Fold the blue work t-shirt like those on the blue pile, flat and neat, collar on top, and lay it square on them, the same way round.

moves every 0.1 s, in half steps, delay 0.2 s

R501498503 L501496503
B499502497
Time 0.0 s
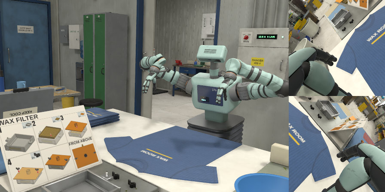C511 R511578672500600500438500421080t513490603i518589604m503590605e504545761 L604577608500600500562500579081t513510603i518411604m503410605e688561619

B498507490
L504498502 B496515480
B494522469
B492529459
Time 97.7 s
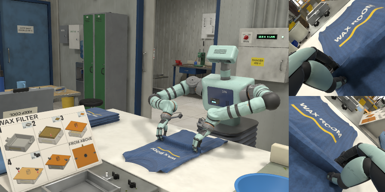C511 R531642640508599491433498426005t514533603i518550605m504550604e521605733 L574642601489599506567502574005t514468603i517451605m504450604e661572594

R495468496497500501500 L495468496t501484494
R495464496 L495466496497500501500
R495464496 L495464496
R494462495499500502500 L495462496i499512495m500506498
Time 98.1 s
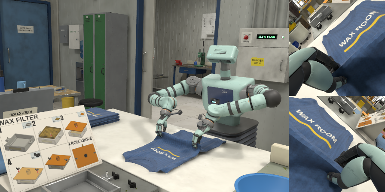C511 R530637639507599489433497426005t514533603i518550605m504550604e521603732 L573637600489599506567503574005t514468604i518451605m504450605e662569594

R494458495497500503500 L494458493497500501500
R493456492497500503500 L494456493497500503500
R493454492496500505500 L493454492496500505500
R493452492496502505500 L492454490496500505500
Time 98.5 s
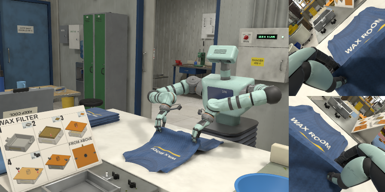C511 R528629637505599488433495426005t514533603i518550605m504550604e520599731 L571629598488599504567505574005t514468604i518451605m504450605e662565594

R491452491496500505500 L492452490494500504500
R490454489496500505500 L492452490494500504500
R490452489496500505500 L490452489494500504500
R490452489496500505500 L490454489496500505500
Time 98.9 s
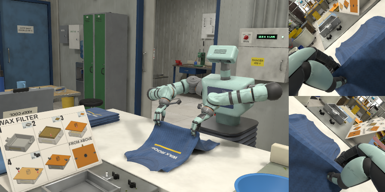C511 R526619635502599485433490426005t514533603i518550605m504550604e519594729 L569619596485599500567510574005t514468604i518451605m504450605e663561595

R490452489495500506500 L490454489496500505500
R492454490495500506500m500495498 L490454489494500504500
R490454489496500505500 L489452491494500504500
R489452491496500505500 L489452491494500504500
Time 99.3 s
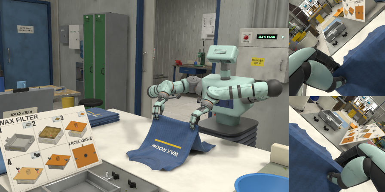C511 R523609632498598482434485427005t514533603i518550605m504550604e519589727 L567609592482598497566515573004t514468604i518451605m504450605e663557596

R489452491496500505500 L490452489494500504500
R490454489494500504500 L492454490496500505500
R492454490493500506500 L492454490496500505500
R492452490495500506500 L492454490494500504500t501484493
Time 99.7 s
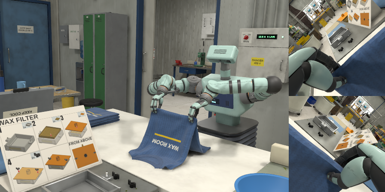C511 R520599629495598479434481427005t514533603i518550605m504550604e519585724 L564599590479598493566519572004t514467604i518451605m504450605e662553597

R493452492496500505500 L491452491494500504500
R493452492496500505500 L491452491495500506500
R493452492495502506500 L493452492493500506500
R494450493495502506500 L494450493493498506500
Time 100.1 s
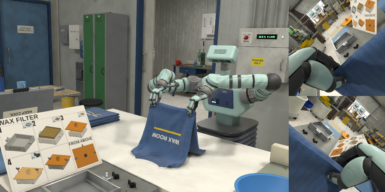C511 R518589626492596475435476428005t514533603i518550605m504550604e520580722 L561589587476597489566524572004t514467603i518451605m504450605e662550598

R494452493493500506500 L494452493493498506500
R494452495493500506500 L494452495494500504500
R494450495495500506500 L494452495494500504500
R494452493495500506500 L494450495493500506500
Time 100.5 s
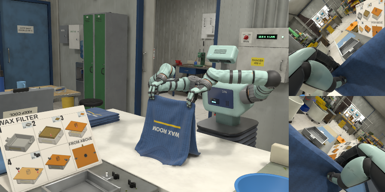C511 R516579624487595471436470430005t514533603i518550605m504550604e521576720 L559579585473595484564530571004t514467603i518451605m504450605e662546600

R496452494495500506500 L494452493493500506500
R497454497493500506500 L496454494493500506500
R495456496493500506500 L495456496495500506500
R495460496496500505500 L495460497496500505500
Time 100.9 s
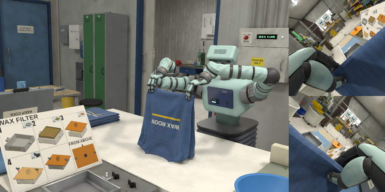C511 R514569622483593468437465431005t514533603i518550605m504550604e522571717 L558569583470593480563535569004t514467603i518451605m504449605e661543601

R497460497496500505500 L496462498494500504500
R498462499496500505500 L498464499494500504500
R498466499496502505500 L499466497
R498470499496500505500 L499468497497500503500
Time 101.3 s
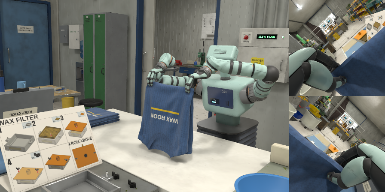C511 R513561620480591465438460432005t514533603i518550605m504550604e523568716 L556561581467591477562540568004t514467603i518451605m504449605e660541603

R498472499497500503500 L498472499496500505500
R500474500497500503500 L498474499
R501476498 L498476499497500501500
R500478500498500504500 L500478500497500503500
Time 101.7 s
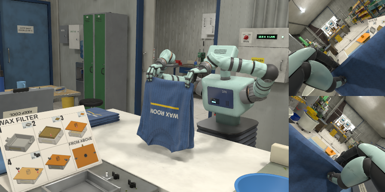C511 R512555620478590462439457433004t514533603i518550605m504550604e524565715 L555555580465590474561543567004t514467603i518451605m504449605e659539604

R502482501 L500482500
R502484501497500501500 L502484501497500501500
R501486503497500501500 L501486503497500501500
hold
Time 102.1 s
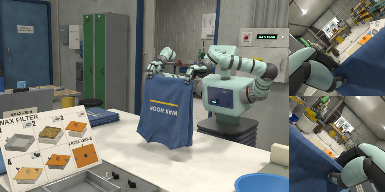C511 R512551619476589461440455434004t514533603i518550605m504550604e525563714 L555551580464589473560545566004t514467603i518451605m504449605e659538604

R501494503
hold
hold
hold
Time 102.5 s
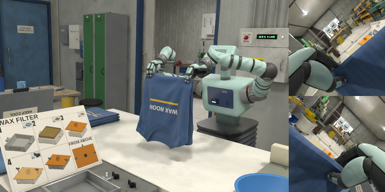C511 R512550619476589461440455434004t514533603i518550605m504550604e525562713 L555550580463589472560545566004t514467603i518451605m504449605e659537605

hold
R502498505
R501498507 L500496504
hold
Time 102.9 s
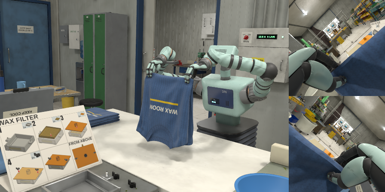C511 R512550619476589461440455434004t514533603i518550605m504550604e525562713 L555550580463589472560545566004t514467603i518451605m504449605e659537605

hold
hold
L504496502
hold
hold
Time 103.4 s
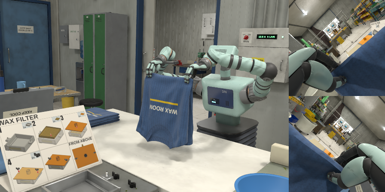C511 R511550619476589461440455434004t514533603i518550605m504550604e525562714 L554550580463589472560545566004t514467603i518451605m504449605e658537605

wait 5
B500499500
B500495500
B500489500
B500483501
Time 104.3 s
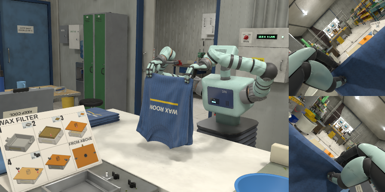C511 R511550619476589461440455434004t514533603i518550605m504550604e525562714 L555550580463589472560545566004t514467603i518451605m504449605e658537605

B499478501
R497496507 B499472501
B500466501
B500461501
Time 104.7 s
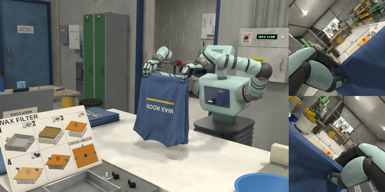C511 R506550625476589461440455434004t514533603i518550605m504550604e520562719 L549550585463589472560545566004t514467603i518451605m504449605e654537610

B499457501
B499452501
B499447501
B499443501
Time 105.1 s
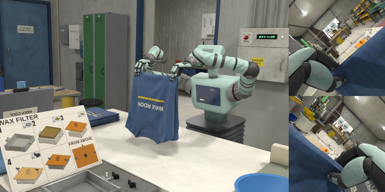C511 R493550636476589461440455434004t514533603i518550605m504550604e508562730 L537551597464589472560545566004t514467603i518451605m504449605e642537621

B499440502
B499437502
L501496503 B499434501
B499432501
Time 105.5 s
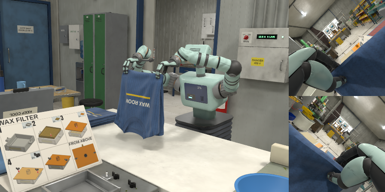C511 R476550654476589461441455433004t514533603i518550605m504550604e490562747 L519550615464589472559545566004t514467603i518451605m504449605e625537639

B499430502
B499428502
B499428502
B499428502
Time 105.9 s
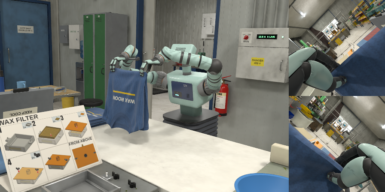C511 R454550674477589460441455433004t514533603i518550605m504550604e469562767 L498550636464589472559545567004t514467603i518451605m504449605e604537660

B499427502
B499428502
B499429502
B499432502
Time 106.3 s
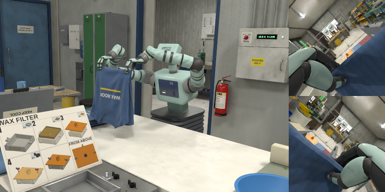C511 R431550696477589460442455433004t514533603i518550605m504550604e446562788 L475550658464589472559545567004t514467603i518451605m504449605e582537682

B499433502
B499435501
B499438501
B499442502
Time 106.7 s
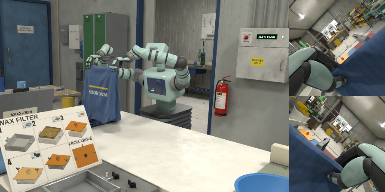C511 R410550716477589460442455432004t514533603i518550605m504550604e423562809 L454550678464589471558545567004t514467603i518451605m504449605e560537703

B499446502
B499450501
B499455501
B499459501
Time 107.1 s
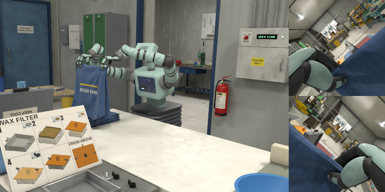C511 R390550735477589460442455432004t514533603i518550605m504550604e400562829 L434550697464589471558545568004t514467603i518451605m504449605e538537725

B499464501
B500469501
B500475501
B500481501
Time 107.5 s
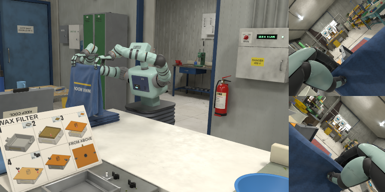C511 R378550746478589460442455432004t514533603i518550605m504550604e389562840 L423550708465589471558545568004t514467603i518451605m504449605e526537736

B500487500
B500492500
hold
hold
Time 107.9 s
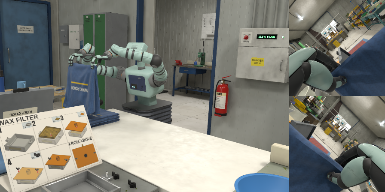C511 R374550749478589460442455432004t514533603i518550605m504550604e384562844 L418550712465589471558545568004t514467603i518451605m504449605e522537740

hold
hold
hold
hold
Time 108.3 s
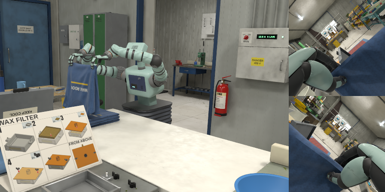C511 R374550749477589460443455432004t514533603i518550605m504550604e384562844 L419550712464589471558545568004t514467603i518451605m504449605e521537740

hold
hold
hold
hold
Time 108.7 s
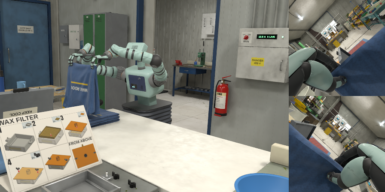C511 R374550749478589460443455432004t514533603i518550605m504550604e384562844 L418550712464589471558545568004t514467603i518451605m504449605e521537740

hold
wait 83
R498496499 L498496499
R494496495499500502500 L494496495
R491498491 L492498490497500501500
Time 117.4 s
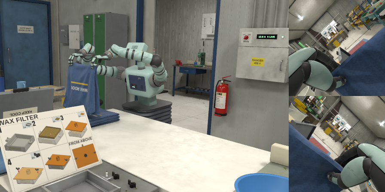C511 R374550749478589460443455432004t514533603i518550605m504550604e384562844 L418550711464589471558545568004t514467603i518451605m504449605e521537740

R490498489497500501500 L489498486497500503500
R487496485497502503500 L485496484497500503500
R483496484496502505500 L483496484497500503500
R482498481 L481496480497500503500
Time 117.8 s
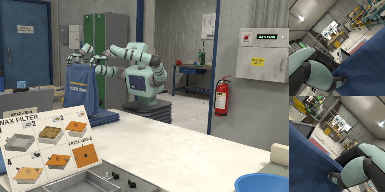C511 R371550746477588459443453433004t514533603i518550605m504550604e385562843 L416550709464588470557547567004t514467603i518451605m504449605e519538740

R481498480497502503500 L480498477496500505500
R478498477496502505500 L478498477494500504500
R479498475495502506500 L477498474494502504500
R478498477495502506500 L477498474494502504500
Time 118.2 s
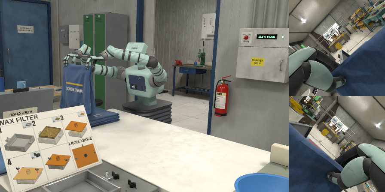C511 R366551741474587458443451434004t514533603i518551605m504550604e387562840 L411551703462587468556550566004t514467603i518451605m504449605e515540741

R480500477496500505500 L478500477494500504500
R481502480496500505500 L480500477494500504500
R482506481493502506500 L481504480496500505500
R485510484 L483510484496500505500
